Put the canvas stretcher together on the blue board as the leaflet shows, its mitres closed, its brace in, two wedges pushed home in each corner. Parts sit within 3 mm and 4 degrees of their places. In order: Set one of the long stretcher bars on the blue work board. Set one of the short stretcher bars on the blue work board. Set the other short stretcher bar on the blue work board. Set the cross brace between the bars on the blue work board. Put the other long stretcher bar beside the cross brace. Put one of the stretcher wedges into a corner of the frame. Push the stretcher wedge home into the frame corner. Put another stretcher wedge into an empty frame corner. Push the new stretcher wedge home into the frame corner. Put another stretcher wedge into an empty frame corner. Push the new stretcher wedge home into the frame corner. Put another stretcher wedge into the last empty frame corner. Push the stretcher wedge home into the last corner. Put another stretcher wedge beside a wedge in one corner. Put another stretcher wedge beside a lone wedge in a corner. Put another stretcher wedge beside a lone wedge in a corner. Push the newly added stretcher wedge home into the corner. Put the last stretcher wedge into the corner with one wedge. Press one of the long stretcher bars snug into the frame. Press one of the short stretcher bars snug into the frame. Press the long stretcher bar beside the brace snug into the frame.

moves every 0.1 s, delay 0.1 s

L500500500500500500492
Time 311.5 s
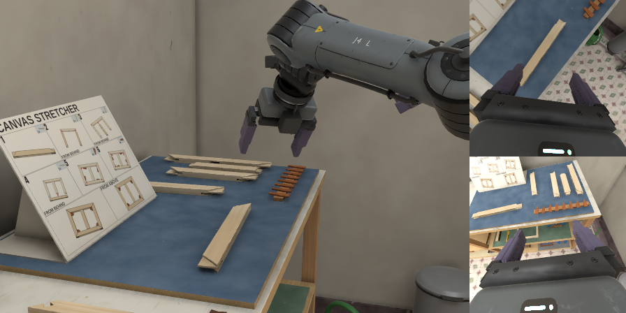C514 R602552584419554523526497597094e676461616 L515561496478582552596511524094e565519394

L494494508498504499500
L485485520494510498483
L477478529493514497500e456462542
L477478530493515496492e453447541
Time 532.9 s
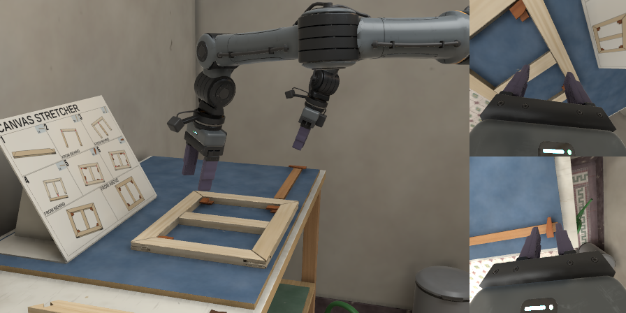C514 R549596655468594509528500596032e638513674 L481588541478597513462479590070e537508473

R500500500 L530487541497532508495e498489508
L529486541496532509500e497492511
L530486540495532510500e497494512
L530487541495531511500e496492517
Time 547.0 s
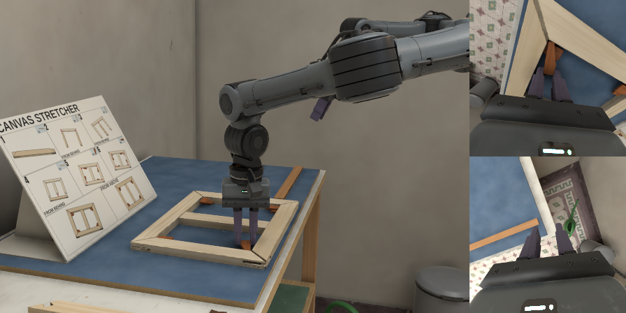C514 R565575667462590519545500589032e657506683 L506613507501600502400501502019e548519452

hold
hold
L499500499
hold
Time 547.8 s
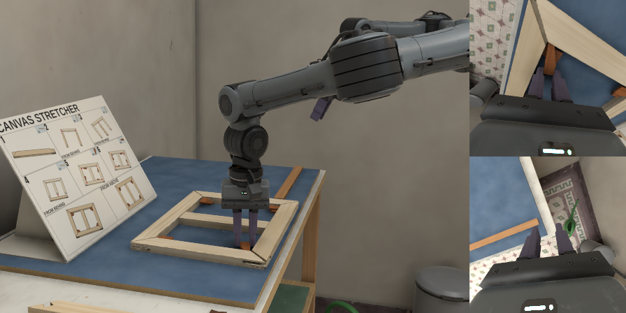C514 R565575667462590519545500589032e657506683 L505613506501600502400501502019e548519452

L499500497
hold
hold
L500500500
hold
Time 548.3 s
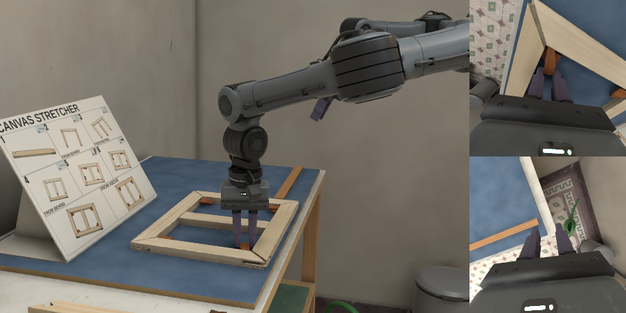C514 R565575667462590519545500589032e657506683 L505613505501600502400501502019e548519451

hold
L500500500500500500510
L500500500500500500505
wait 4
L500497503
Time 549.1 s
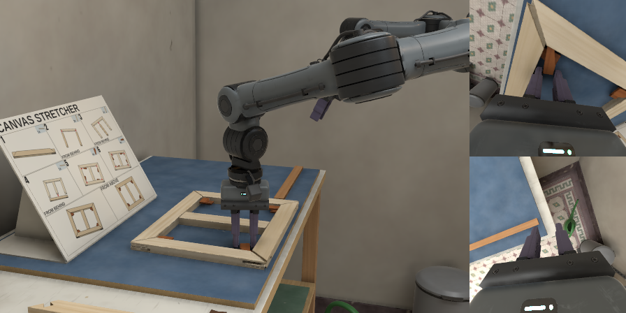C514 R565575667462590519545500589032e657506683 L505613505501600502400501502024e548519451

L499491509
L496486508500496500500
L492483500499489500500
L489486492499479500540
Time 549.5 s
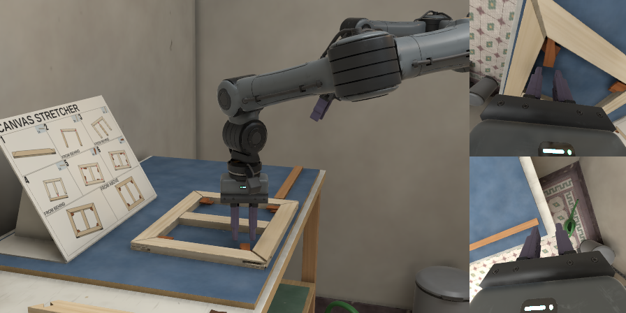C514 R565575667462590519545500589032e657506683 L504609507500600502400501497024e547517453

L489494487499468500540e501496498
L490500484499461500540e502498497
L490501484500460500540e503500496
L490501483500460500540e501499497
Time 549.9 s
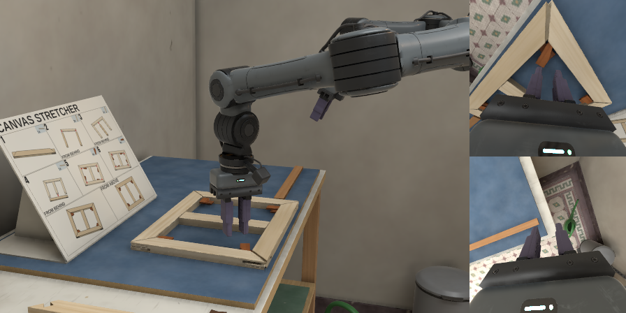C514 R565575667462590519545500589032e657506683 L499606502500600501414500449029e548517451

L490501483499460500540e500501499
L490502485499462500540
L492507487500466500529
L494512490500475500500
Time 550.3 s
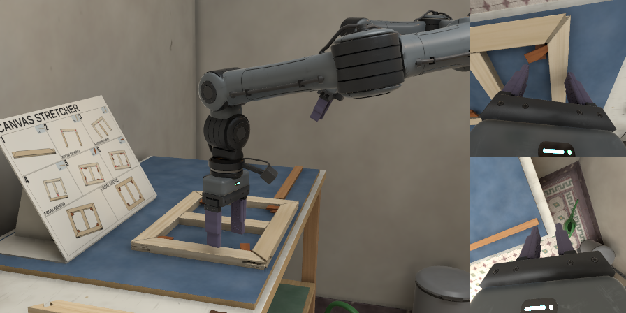C514 R564575667462590519545500589032e657506683 L495607495500600500457500410087e549518451

L498517495500489500500
L503515499
L510509498
L511504496
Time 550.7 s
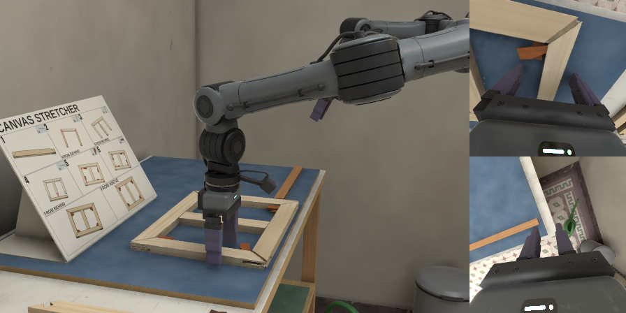C514 R565575667462590519545500589032e657506683 L495613493500600500472500404094e549519450

L510501496
L506500500
L502500505
L501500508
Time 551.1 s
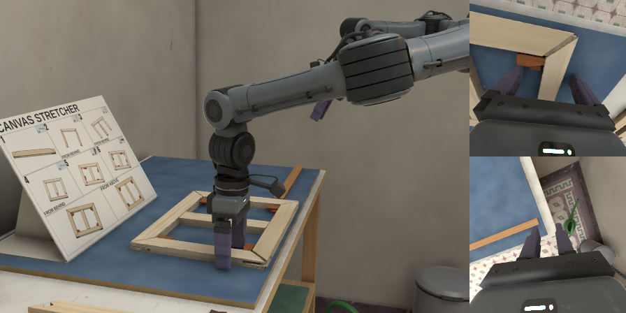C514 R565575667462591519545500589032e657506683 L498614492500600500471500404094e551519448

L502500510
L504500507
L507500502
L509500497
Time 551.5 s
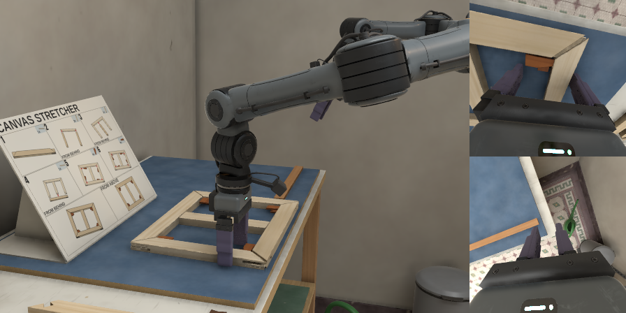C514 R565575667462590519545500589032e657506683 L500614495500600500471500404094e550519449

L510500497
L508500498
L504500499
hold
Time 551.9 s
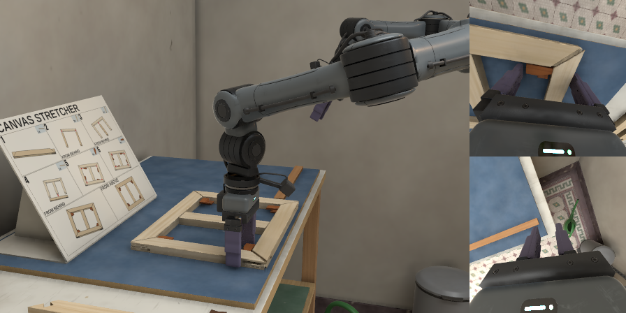C514 R565575667462590519545500589032e657506683 L503614494500600500471500404094e552519446

hold
L500500498500499500495
L500500497
L502500497
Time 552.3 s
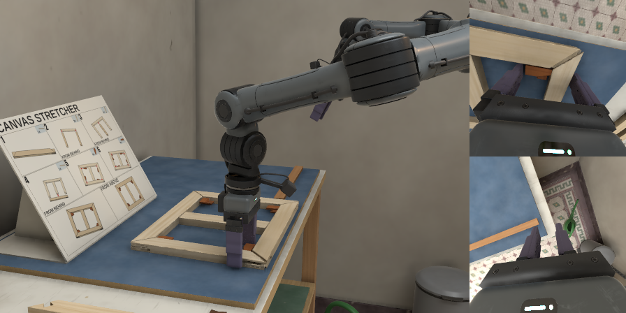C514 R565575667462590519545500589032e657506683 L503614493500600500472500404094e552519446

L502499498
L501499499500500500495
hold
L500500500500500500495
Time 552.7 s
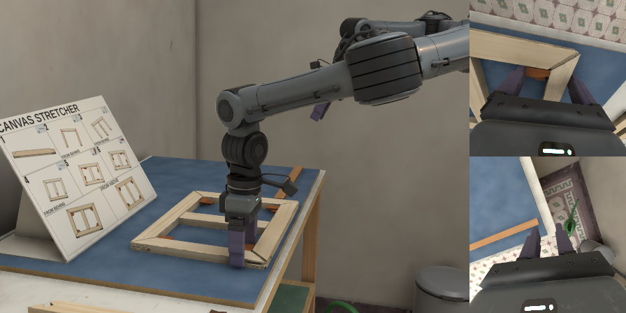C514 R565575667462590519545500589032e657506683 L504614493500600500472500404084e553519445

hold
L500500500500500500495
hold
L500500500500500500496
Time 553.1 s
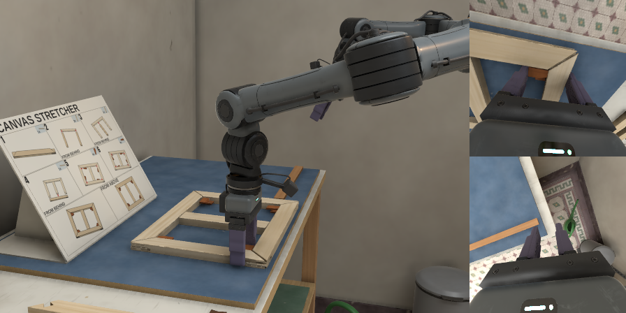C514 R565575667462590519545500589032e657506683 L504614493500600500472500404074e553518445

hold
hold
hold
L500500500500500500509
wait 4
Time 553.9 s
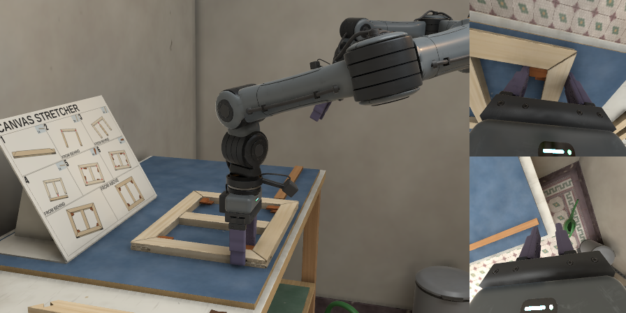C514 R565575667462590519545500589032e657506683 L504614493500600500472500404078e553518445

hold
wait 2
L500486500
L500471500500502500500
L500465501501512501500
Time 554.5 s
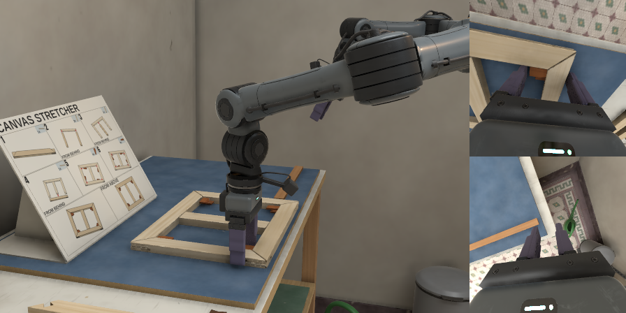C514 R565575667462590519545500589032e657506683 L504610493500600500472500404079e554517444

L501468502502522503497
L502475502502529504500
L502482502502531504500
L501485503502532504500
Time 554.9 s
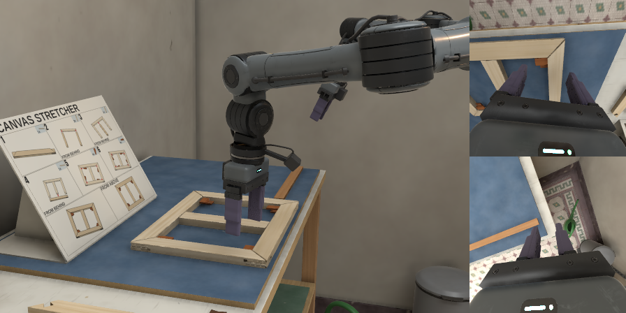C514 R565575667462590519545500589032e657506683 L504598493496600503445500416079e556514441

L501487503502532505500
L501488503502532506500
L502489503501531507500
L502490503500531507500
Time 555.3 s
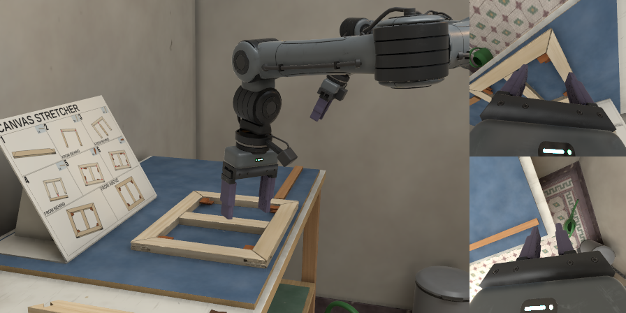C514 R565575667462590519545500589032e657506683 L505592495491599509412496452076e560511437

L501490503500532507497
L501489503499532507500
L501489503499531508500
L501490503499531509500
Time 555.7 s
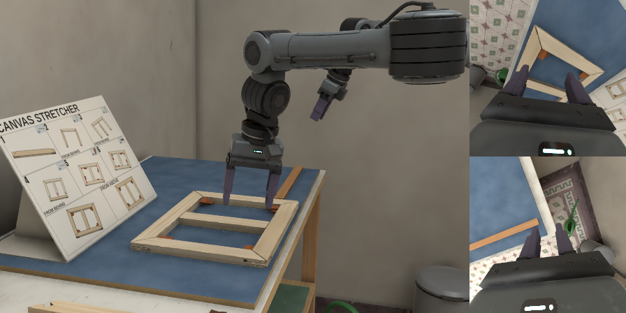C514 R565575667462590519545500589032e657506683 L506586496485598515401484505073e565509432

L502490502498531509497
L501489502498531509500
L501490503498530510500
L501490503497530511500
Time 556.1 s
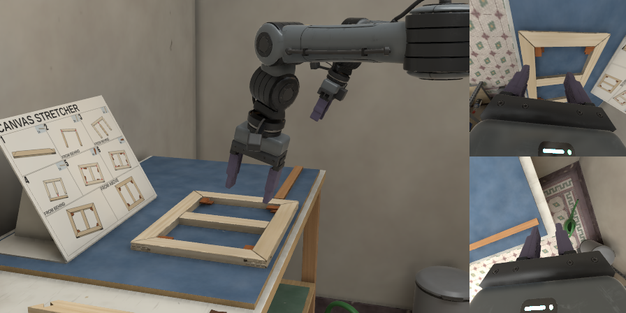C514 R565575667462590519545500589032e657506683 L506582497480596520418472549070e570507429

L502490503496531511500
L501489502496530511500e509500493
L501489502496530511497e509500494
L501489503495530512500e509499493
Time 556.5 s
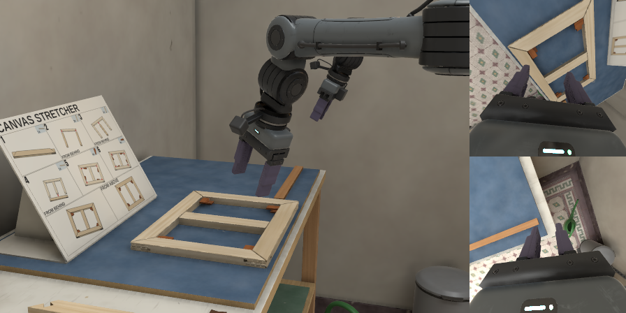C514 R565575667462590519545500589032e657507683 L507578498475594525449465579070e573507427

L501489503495529512496e510497494
L502490502495529513500e511499494
L502490503494529513500
L501489503494529514500
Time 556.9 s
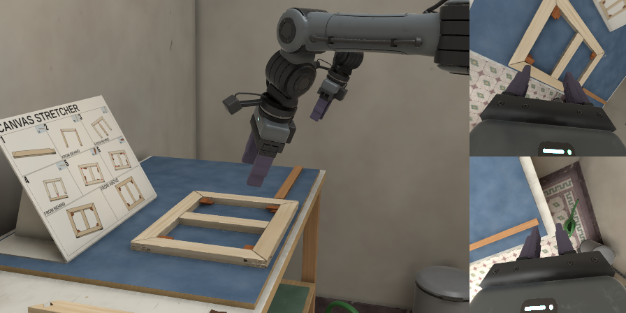C514 R565575667462590519545500589032e657506683 L507573499470590530495467594066e577506424

L501489503494529514497
L502489502493528514500
L502490503492527514500
L501491502493524514500
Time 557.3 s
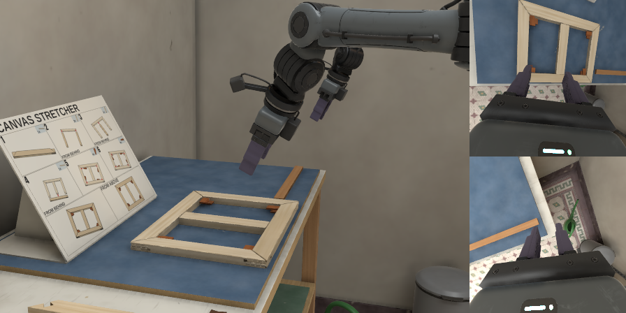C514 R565575667462591519545500589032e657506683 L508568501465586536547484587063e583505421

L500492502495520512500
L501494501496514508500
L500496501497508505500
L500499501499504502500
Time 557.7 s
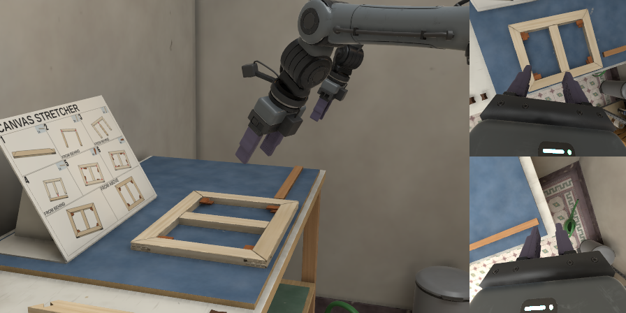C514 R565575667462591519545500589032e657506683 L509565501462584539569498572063e585504420

hold
hold
hold
L507512514495511499500
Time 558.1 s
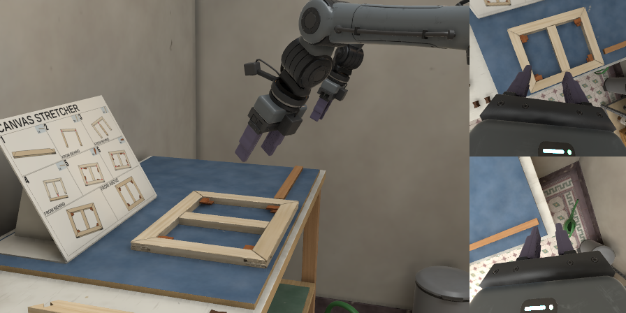C514 R565575667462590519545500589032e657506683 L509564502461583539572500570063e586504420

L514524529490522498500
L516529535490527498500
L516528534492527498500
L517527533493527497500
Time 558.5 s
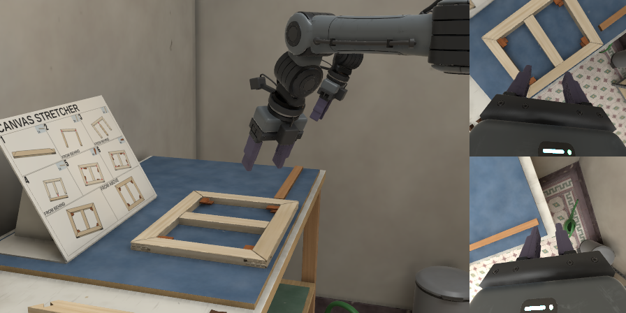C514 R565575667462590519545500589032e657506683 L515576516479590539592506538063e571507428

L517527533494528497500
L517527534496528497500
L517527533497527497500
L515523529499524497500e475510527
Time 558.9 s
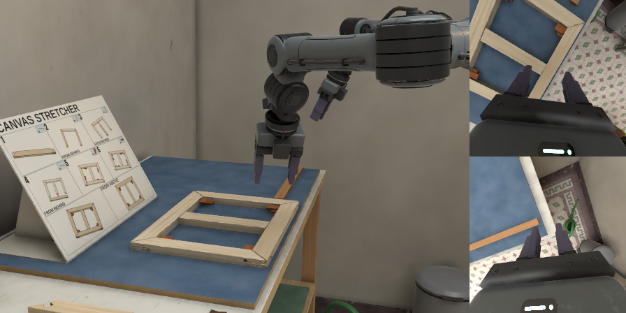C514 R565575667462590519545500589032e657506683 L523588530499593537600502496063e557513440

L512519524500520498500e481508523
L508512516500514499500e487504516
L505508509500509499500e492504511
L501503504e497501504
